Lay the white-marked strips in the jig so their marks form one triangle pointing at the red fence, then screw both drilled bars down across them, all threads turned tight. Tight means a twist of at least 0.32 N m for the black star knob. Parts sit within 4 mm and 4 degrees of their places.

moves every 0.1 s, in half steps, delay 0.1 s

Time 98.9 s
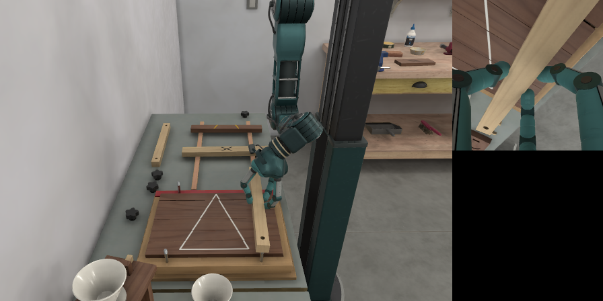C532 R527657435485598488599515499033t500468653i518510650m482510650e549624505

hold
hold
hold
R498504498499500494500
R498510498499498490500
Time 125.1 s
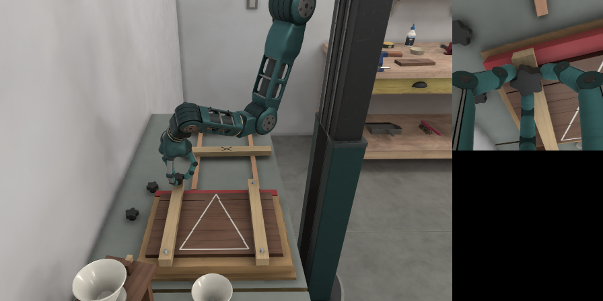C532 R463660469499600500571500430037t500474652i523514652m477513653e528620494

Rt500498500i502501500m498501500
Rt500494500i505503500m495503500
Rt500489500i510506500m490506500
Rt500485500i514508500m487508500
Rt500483500i516509500m485509500
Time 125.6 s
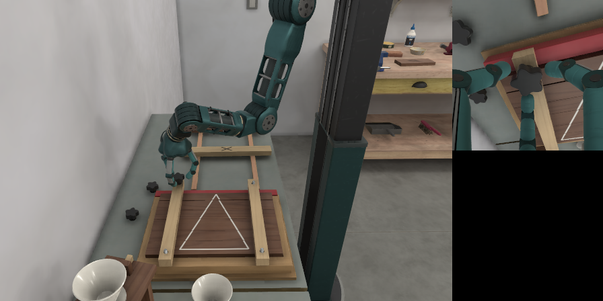C532 R463660469499600500571500430058t500463653i533519652m468518653e528620494

Rt500486500i512507500m488507500
hold
Rm496502500
hold
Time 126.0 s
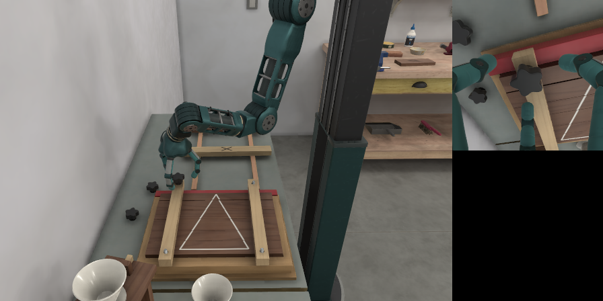C532 R463660469499600500571500430085t500449652i544525652m457525653e528620494

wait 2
R517496486500500498500
R532494473
R530494473
R519498484
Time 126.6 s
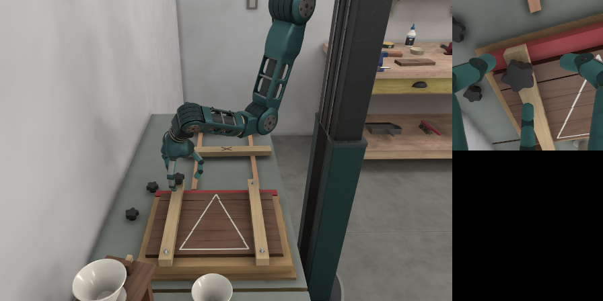C532 R466659467500600499571500430086t500449652i544526652m456525653e529621493

R516500499
R521500506
R533500505t500503500
R540500496t500504500
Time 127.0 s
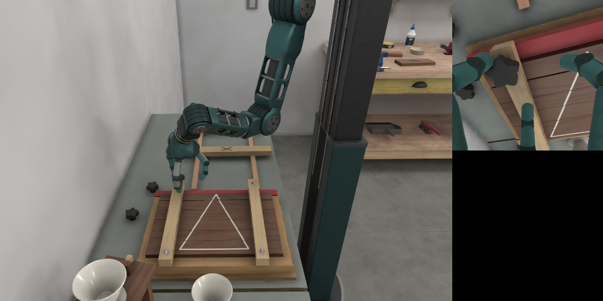C532 R470659466500600500571500430088t500445653i544526652m456525653e532622494

R538502476t500506500
R526500455
R499500446500498500500t500507500
R467500443t500508499
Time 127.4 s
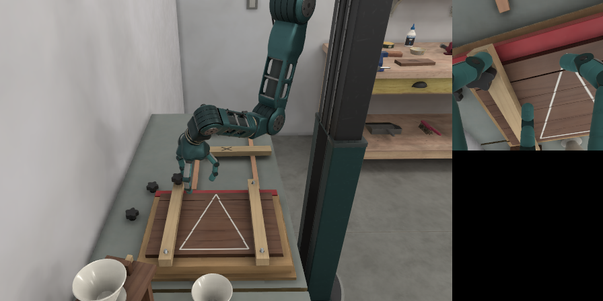C532 R478659463500600501570500429089t500445653i544526652m456525653e534622494

R442502461
R439502493t500495500
R456500528t500494501
R481498552t500493501
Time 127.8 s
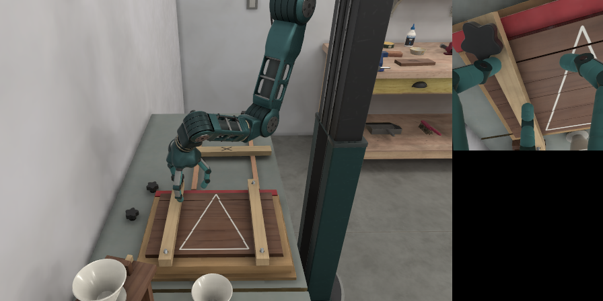C532 R469660455500600500571500430081t500456651i544526652m456525653e528619488

R509498555t500492501
R534500547t500495500
R550500524
R554502497t500503500
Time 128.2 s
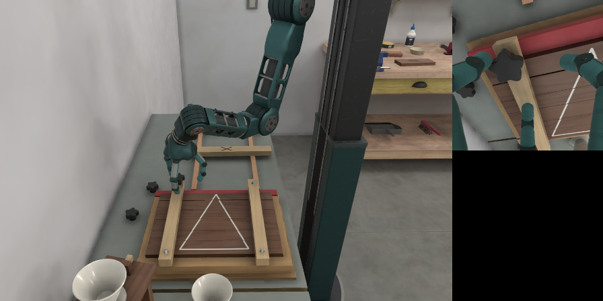C532 R470659466500600500572500430089t500445653i544526652m456525653e532622494

R539502470t500504500
R518502452t500506500
R489500447t500507500
R459500447t500507500
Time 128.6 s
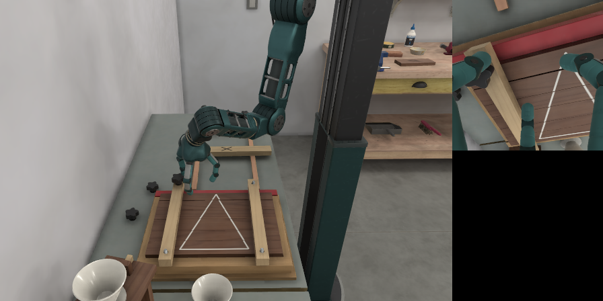C532 R478660461500600501570500429087t500447652i544526652m456525653e533621492

R441500471
R442502505
R461500536t500494501
R487500555t500493501
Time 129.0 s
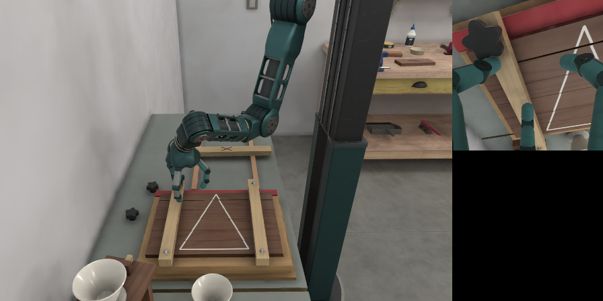C532 R469660455500600500571500430082t500455652i544526652m456525653e528619488

R515500557t500492500
R542502546t500496500
R554500515
R551500487t500503500
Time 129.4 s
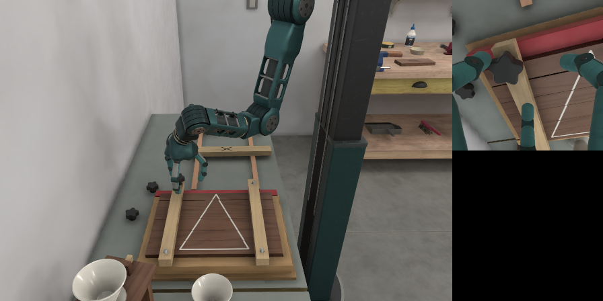C532 R471660466500600500572500430089t500444653i544526652m456525653e533622495

R531502465t500505500
R508502451t500507500
R477500448t500507500
R451498452t500506499
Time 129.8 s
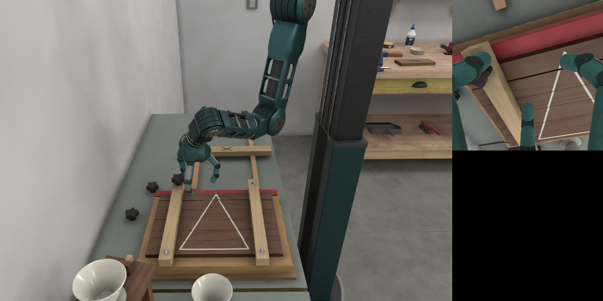C532 R478660462501600501570500429088t500446653i544526652m456525653e534622493

R440500483t500498500
R445502515t500495500
R468502543t500492501
R495500557t500491501
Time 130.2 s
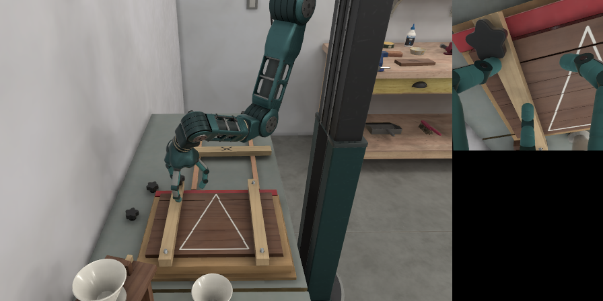C532 R467660457500600500572500430082t500455652i544526652m456525653e527619489

R525500554t500492501
R546502540t500498500
R553502509t500502500
R546500480t500503500
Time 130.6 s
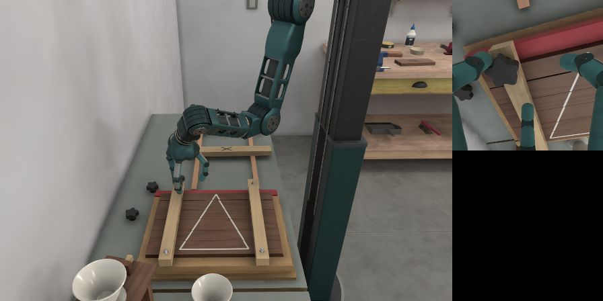C532 R472660466500600500572500430090t500443653i544526652m456525653e534622495

R526502457t500506500
R501502448t500509500
R473500446t500512500
R447498451t500513500
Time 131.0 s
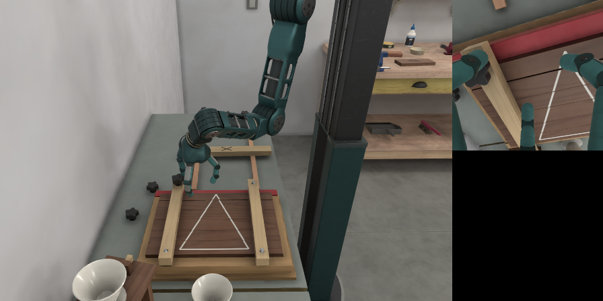C532 R478660462501600502570501428092t500440652i544526652m456525653e534622493

R428498464t500514499
R489508487502500498500t500510499i502501500m497501499 B500500500
R492510481502498498500t500505500m497501500
R491510485m498501500
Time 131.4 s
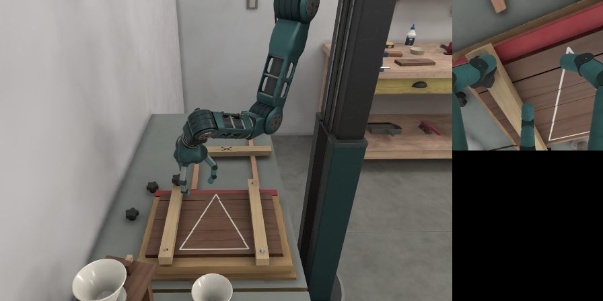C532 R477661461503600504563501422085t500452652i545526652m455526652e530620490

Rt500497501
R494498503496492502500t500490501
Rt500488501
Rt500488501
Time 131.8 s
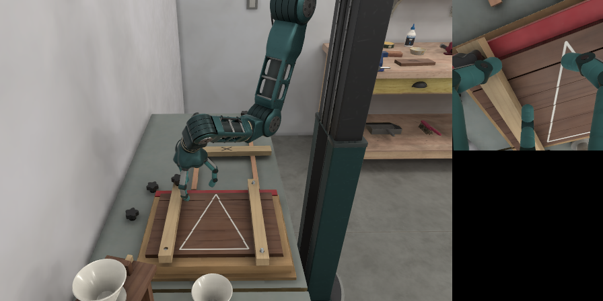C532 R476661460503600505565501424085t500455652i546527652m454527653e530620489

Rt500488501
Rt500486500
Rt500486500
R486496499t500485500
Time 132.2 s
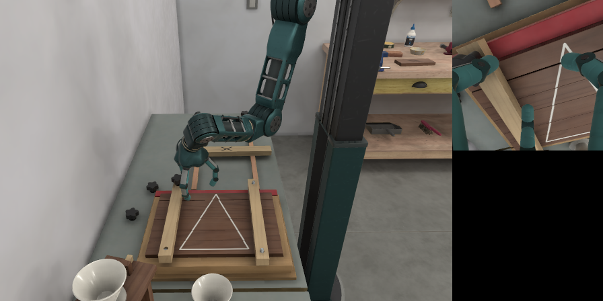C532 R477661460503600505565501424087t500452652i546527652m454527653e531620490

R486486501t500485500
R486480501t500485499
R484476499498498504500t500485499
R484474499497498508500t500486499
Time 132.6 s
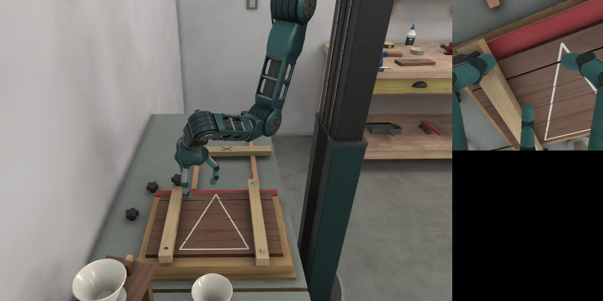C532 R477659460504600504565500424089t500448653i546527652m454527653e530620490

R486476499495496511500
R490486499495496507500t500495500
Rt500508501
Rt500510501
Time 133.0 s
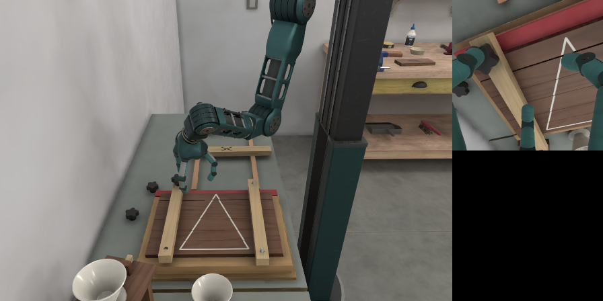C532 R475655460499600501565501424098t500435652i546527652m454527653e531620490

Rt500508500
hold
hold
hold
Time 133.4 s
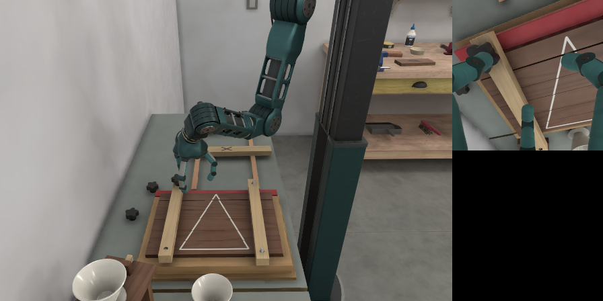C532 R475655460499600501566501425091t500446652i546527652m454527653e531620490

hold
hold
hold
hold
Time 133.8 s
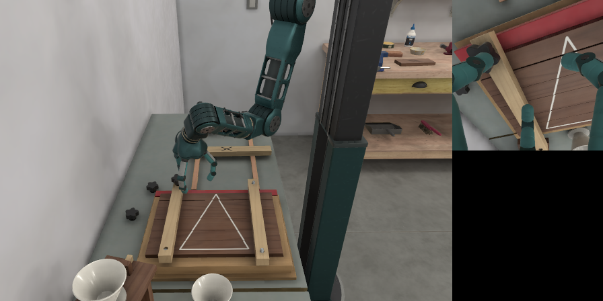C532 R475655460499600501566501425091t500446652i546527652m454527653e531620490

R493502507500498500500i499499500m501500500
R483502514t500505500i493496500m506496500
R480502518500496500500t500502500i498499500m502499500
R479502516t500505500i494496500m506496500
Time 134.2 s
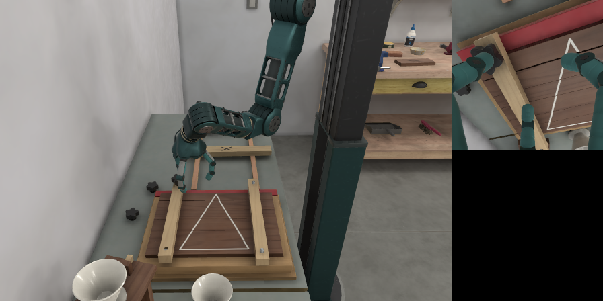C532 R473655462499600501567501425085t500449652i543525652m456525653e530620491

R479502516500496500500t500499500i502501500m499501500
R479502516500496500500t500499500
R479502516500496500500
R479502516500496500500
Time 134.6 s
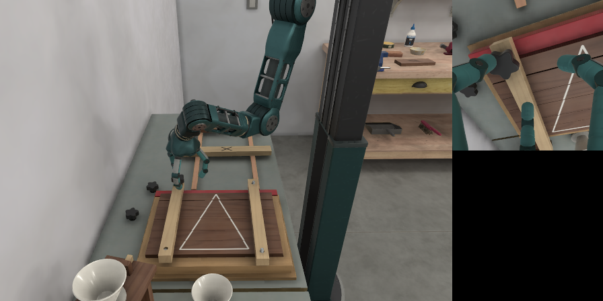C532 R469656465499600501569501427084t500449652i543525652m457525653e529620492

R479502516500496500500
R479504516
R481508514500498500500
R485512511500496500500
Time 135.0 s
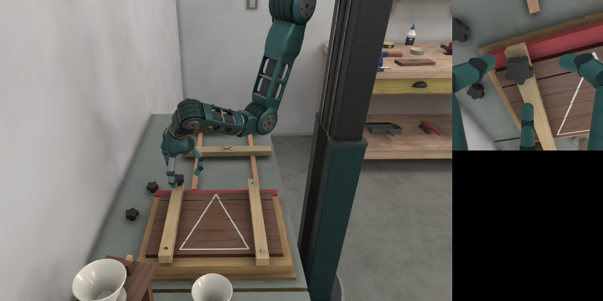C532 R465656468500600501571501429086t500449652i544525652m456525653e528620493

R493516507
R498518502
R500512500
hold
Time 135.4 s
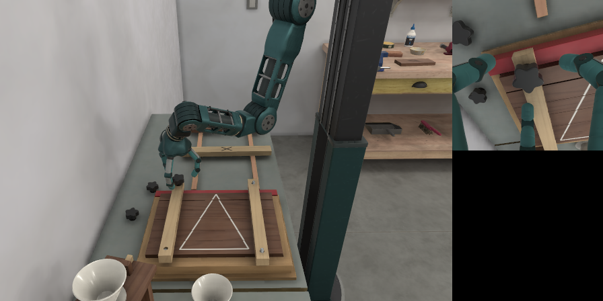C532 R463660470500600501572501430086t500449652i544525652m456525653e527620493

hold
hold
R500482500t500506500i495497500m505497500
R496468504498498504500t500511500i490494500m510494500
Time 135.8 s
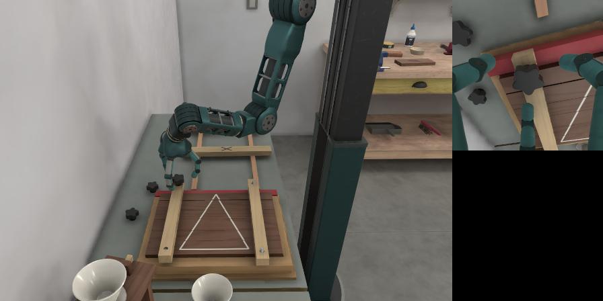C532 R463660470500600501572501430085t500449652i544525652m456525653e528620494

R478472518496484518500t500512500i490494500m510494500
R459490536493466531500t500512500i490494500m511494500
R442518546497454530500t500503499i497498499m504498499
R430544549502448522500t500507498i490494498m510494497
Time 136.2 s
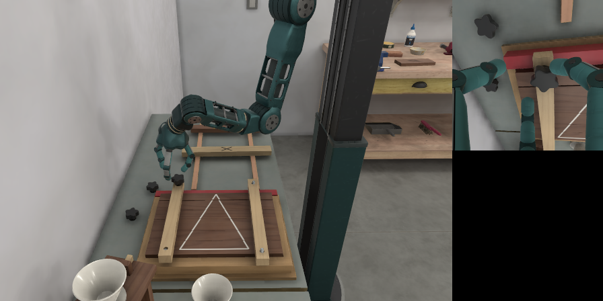C532 R456656474485599496582510443058t500463652i533519652m468518653e531622497

R428556545507448505500t500503500i497498500m503499500
R435554536509456491500t500503500i496498500m504498500
R448544525511468487500t500509498i490494497m510494497
R467532517509478487500t500500501i499500500m501499500
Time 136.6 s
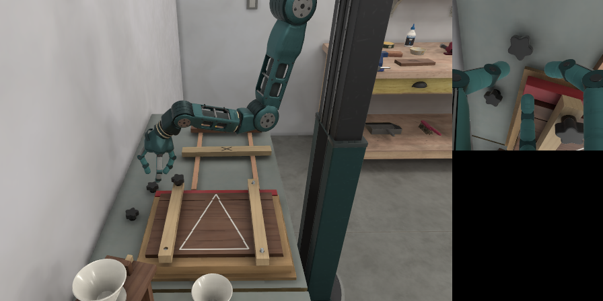C532 R441668484488599496597511477043t500469651i525515651m475514651e528621501

R485516509503488492500i503502501m496502501
hold
R502500502500500500500
hold
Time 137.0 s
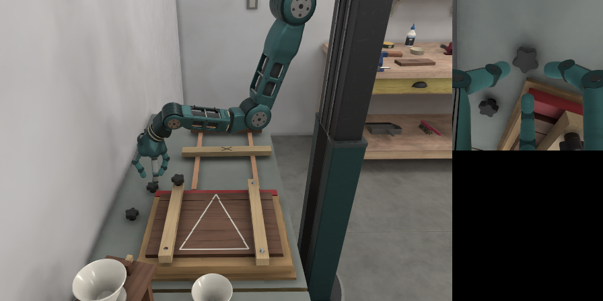C532 R439670485492600497598508482048t500467653i528516652m472516652e524620501

hold
hold
R500502498
hold
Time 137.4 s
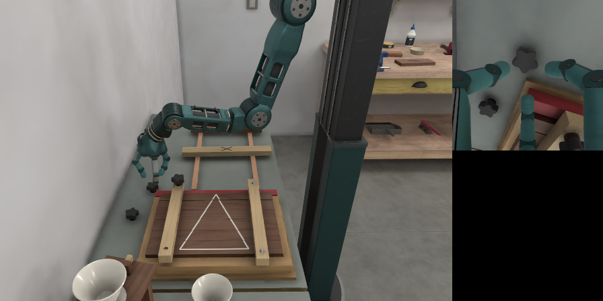C532 R439670485492600498598508482049t500467653i528516652m472516652e524620501

hold
hold
R492512505501494494500
R485526507505490488500
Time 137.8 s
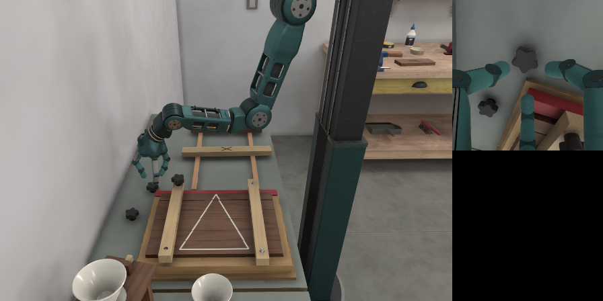C532 R439671485493600498598506484049t500467653i528516652m472516652e523620501

R485536507505490488500
R489540507503494492500
R496536504
R500526500
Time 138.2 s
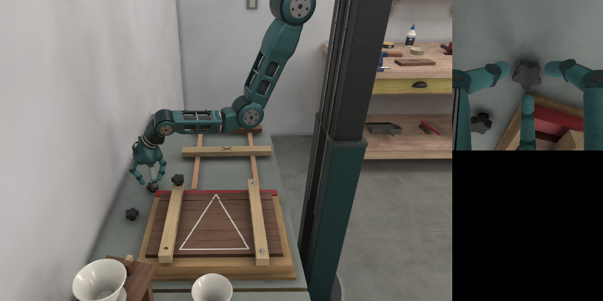C532 R436679486500600500599500489049t500467653i528516652m472516652e518618500

R502514500
hold
hold
Rt500505500i497498501m503498501
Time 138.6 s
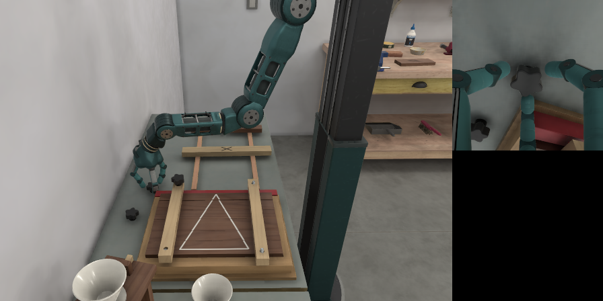C532 R437681487500600500599500489049t500467653i528516652m472516652e518618500

hold
Rt500506500i496498500m504498500
R500500500t500505500i495497500m505497500
Rt500505500i495497500m505497500
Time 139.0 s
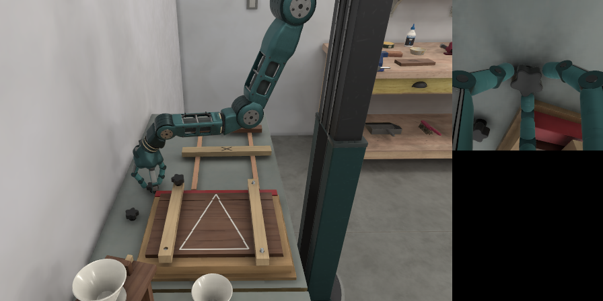C532 R437681486500600500599500489040t500473653i525514653m475514653e518618500

Rt500505500i495497500m505497500
Rt500503499i497498499m504498499
Rt500508496i489494495m511494495
Rt500514494i483490491m518490491
Rt500516493i481489490m520489490
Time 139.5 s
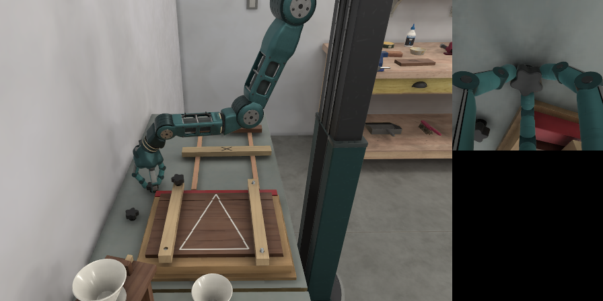C532 R437681486500600500599500489033t500476652i522512652m478513653e518618500

hold
Rm518489490
hold
hold
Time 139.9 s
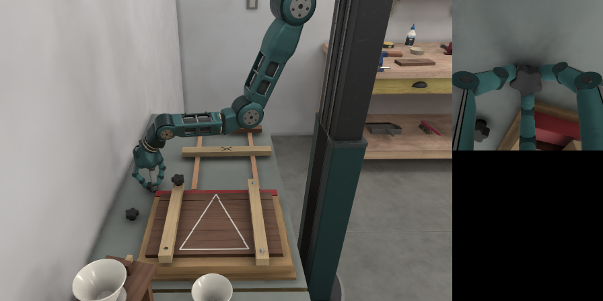C532 R437681486500600500599500489032t500476652i521512652m479512652e518618500

hold
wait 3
R502474498500498500500
R503450490500496500500
R510440459500488500500
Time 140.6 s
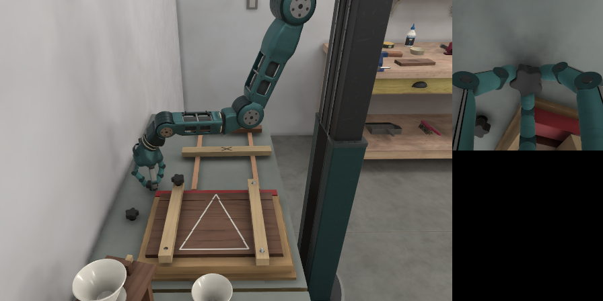C532 R437677486500600500599501490032t500476652i521512652m479512652e518618500

R519442426500480498500
R527452401500474498500t500516493i483489491m517489491
R530464391500472500500
R534470388500470500500i483489491m517489491
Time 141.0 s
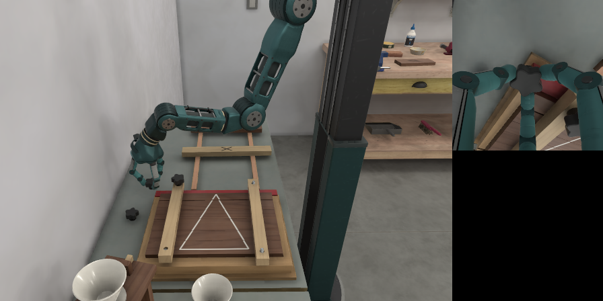C532 R441666469500600500600500505032t500476652i521512652m479512652e519618497

R534472388500470500500i483489491m517489491
R534474388500470498500i483489491m517489491
R534474388498470498500i483489491m517489491
R536474388498470500500i483488491m517489491
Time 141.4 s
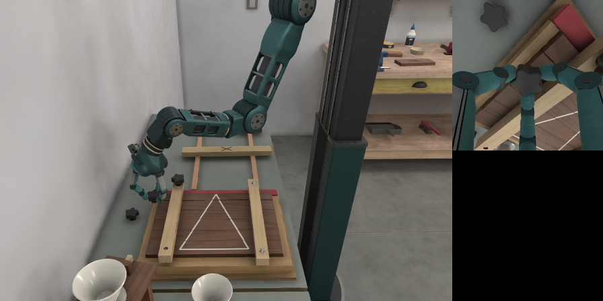C532 R449660445500600501596500527032t500476652i521512652m479512652e519616488

R536474386500470500500i483488491m517489491
R534474386500470500500i483488491m517489491
R534476386498470500500i483488491m517489491
R534480390498470500500i484488491m517488491
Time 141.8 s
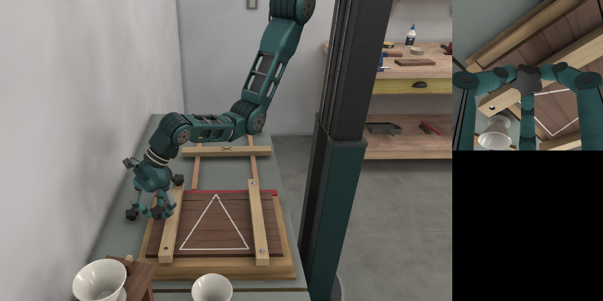C532 R456655421499600501588500548032t500476652i521512652m479512652e517612477

R533484397498472500500i484488491m517488491
R525498417498478500500i484488491m517488491
R517510444500486498500i484488491m516488491
R508510473500492498500i484488491m516488491
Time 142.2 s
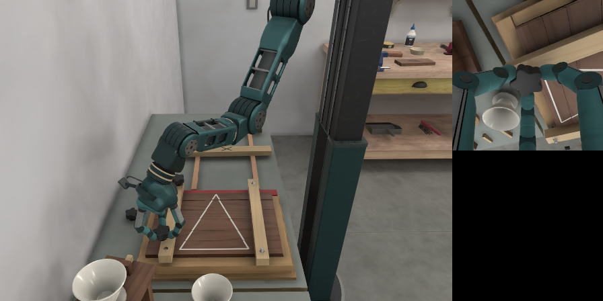C532 R463654400500600501577500564032t500476652i521512652m479512652e515604464

Ri484488491m516488491
R500500502i484488491m516488491
Ri484488491m516488491
Ri484488491m516488491
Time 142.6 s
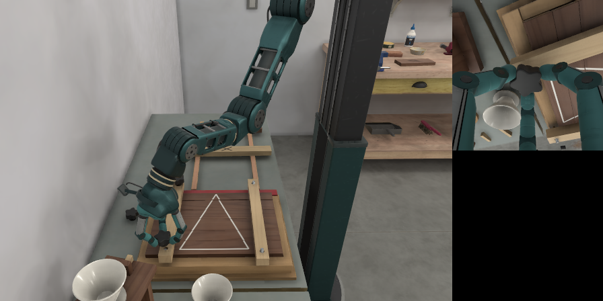C532 R463654399500600501576500565032t500476652i521512652m479512652e515603463

Ri484488491m516488491
R500504498i484488491m516488491
R502512498498500502500i484488491m516488491
R502518498i484487491m516488491
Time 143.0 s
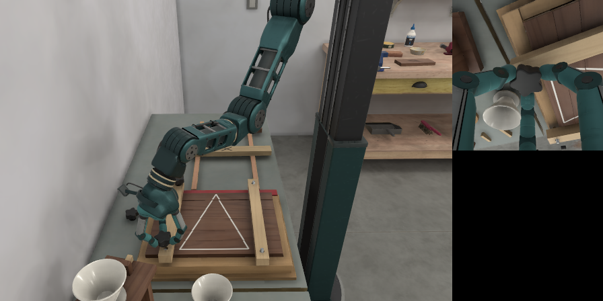C532 R463655398499600500576501565032t500476652i521512652m479512652e516604463

R502520500i484487491m516488491
R500518500i484487491m516488491
R500516500i485487491m516488491
R500512500i485487491m516488491
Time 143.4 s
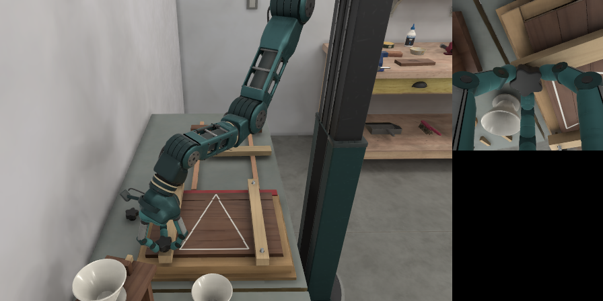C532 R463659398499600500576501565032t500476652i521512652m479512652e516604463

R500506502i485487491m516487491
Ri485487492m516487491
Ri485487492m516487491
Ri485487492m516487491
R498498500500510500500i485487491m516487491
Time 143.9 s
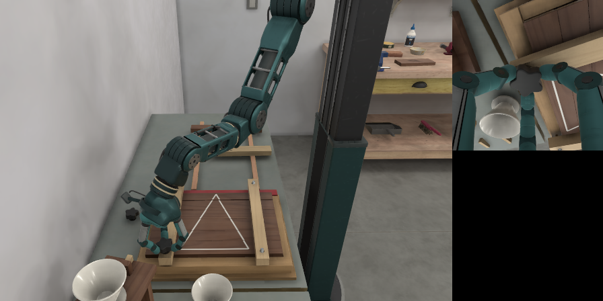C532 R463660399499600500576501565032t500476652i521512652m479512652e516604464

R498498500500526500500i485487491m516487491
R500498498500546500500i485487491m516487491
R500500498500564500500i485487492m516487491
R500500498500576500500i485487491m516487491
